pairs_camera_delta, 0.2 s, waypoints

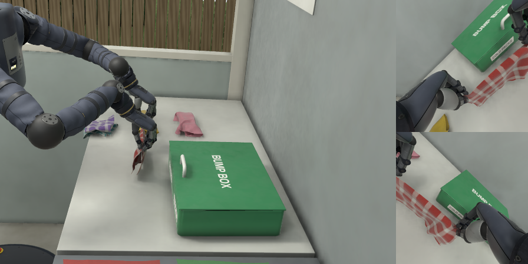R -184 44 1633, -8 92 39, 97 -1 23, 0, tips 14 38 125, 21 52 126, 5 52 125, -13 47 122, -28 49 109. L -203 -43 1831, -9 92 39, -100 -10 1, 0, tips 15 -39 125, 23 -52 126, 3 -51 125, -12 -47 122, -28 -49 110. Base. Camera 832, 8 -92 -39

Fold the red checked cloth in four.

R: position x=-27 y=-2 z=-3 thumb thumb_x=+3 thumb_y=+23 thumb_z=-9 index index_x=-1 index_y=-13 index_z=-5 middle middle_x=+0 middle_y=-6 middle_z=-3 ring ring_x=+0 ring_y=+0 ring_z=+0 little little_x=+0 little_y=+1 little_z=+1 | L: position x=-27 y=-1 z=-4 thumb thumb_x=+1 thumb_y=-22 thumb_z=-9 index index_x=-2 index_y=+12 index_z=-5 middle middle_x=+1 middle_y=+5 middle_z=-3 ring ring_x=+0 ring_y=+0 ring_z=+0 | base forward=+0 left=+0 turn_left=+0.0
